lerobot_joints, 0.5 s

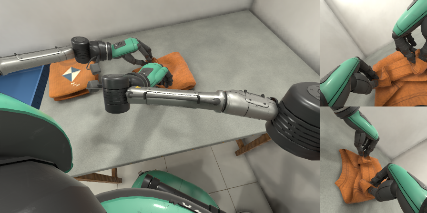R joints 81 -12 -94 94 17 -108 86, 426 188 843, 28 -17 -94, 96 14 26, 2, tips 14 39 124, 20 55 127, 4 57 126, -13 53 123, -30 55 111. L joints 13 85 -24 107 164 -26 -90, 519 276 841, 32 -45 -84, -62 57 -54, 0, tips 14 -41 124, 21 -54 126, 4 -56 125, -13 -53 122, -30 -56 111. Torso joints 189. Base. Head 24 49. Camera 167 32 1218, 43 27 -86, 40 -91 -8
{"right_j1.pos": 80.8, "right_j2.pos": -12.1, "right_j3.pos": -93.7, "right_j4.pos": 94.2, "right_j5.pos": 17.3, "right_j6.pos": -107.5, "right_j7.pos": 86.2, "right_grip.pos": 2, "right_thumb_x.pos": 14.3, "right_thumb_y.pos": 38.7, "right_thumb_z.pos": 124.3, "right_index_x.pos": 20.1, "right_index_y.pos": 55.0, "right_index_z.pos": 126.6, "right_middle_x.pos": 3.7, "right_middle_y.pos": 57.0, "right_middle_z.pos": 125.8, "right_ring_x.pos": -13.3, "right_ring_y.pos": 53.4, "right_ring_z.pos": 122.6, "right_little_x.pos": -29.8, "right_little_y.pos": 55.2, "right_little_z.pos": 110.7, "left_j1.pos": 13.0, "left_j2.pos": 85.2, "left_j3.pos": -24.0, "left_j4.pos": 107.1, "left_j5.pos": 163.6, "left_j6.pos": -26.2, "left_j7.pos": -89.6, "left_grip.pos": 0, "left_thumb_x.pos": 14.1, "left_thumb_y.pos": -41.3, "left_thumb_z.pos": 123.8, "left_index_x.pos": 20.6, "left_index_y.pos": -54.0, "left_index_z.pos": 126.2, "left_middle_x.pos": 3.7, "left_middle_y.pos": -55.8, "left_middle_z.pos": 124.9, "left_ring_x.pos": -13.4, "left_ring_y.pos": -53.0, "left_ring_z.pos": 122.3, "left_little_x.pos": -29.5, "left_little_y.pos": -55.7, "left_little_z.pos": 110.7, "t1.pos": 189.2, "forward.pos": 0.0, "left.pos": 0.0, "turn_left.pos": 0.0, "pan.pos": 24.2, "tilt.pos": 48.8}

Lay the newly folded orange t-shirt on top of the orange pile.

{"right_j1.pos": 79.8, "right_j2.pos": -10.2, "right_j3.pos": -91.0, "right_j4.pos": 95.6, "right_j5.pos": 18.4, "right_j6.pos": -106.6, "right_j7.pos": 86.9, "right_grip.pos": 50, "right_thumb_x.pos": 15.0, "right_thumb_y.pos": 14.6, "right_thumb_z.pos": 124.5, "right_index_x.pos": 20.9, "right_index_y.pos": 78.4, "right_index_z.pos": 125.8, "right_middle_x.pos": 3.9, "right_middle_y.pos": 77.5, "right_middle_z.pos": 124.9, "right_ring_x.pos": -12.2, "right_ring_y.pos": 78.0, "right_ring_z.pos": 121.2, "right_little_x.pos": -27.0, "right_little_y.pos": 79.8, "right_little_z.pos": 109.4, "left_j1.pos": 24.8, "left_j2.pos": 85.6, "left_j3.pos": -32.3, "left_j4.pos": 108.8, "left_j5.pos": 143.4, "left_j6.pos": -25.8, "left_j7.pos": -67.9, "left_grip.pos": 50, "left_thumb_x.pos": 14.9, "left_thumb_y.pos": -16.0, "left_thumb_z.pos": 124.2, "left_index_x.pos": 20.9, "left_index_y.pos": -77.7, "left_index_z.pos": 125.3, "left_middle_x.pos": 3.8, "left_middle_y.pos": -77.9, "left_middle_z.pos": 125.1, "left_ring_x.pos": -12.7, "left_ring_y.pos": -78.0, "left_ring_z.pos": 121.4, "left_little_x.pos": -27.2, "left_little_y.pos": -80.7, "left_little_z.pos": 109.3, "t1.pos": 189.2, "forward.pos": 0.0, "left.pos": 0.2, "turn_left.pos": 0.0, "pan.pos": 24.1, "tilt.pos": 48.8}
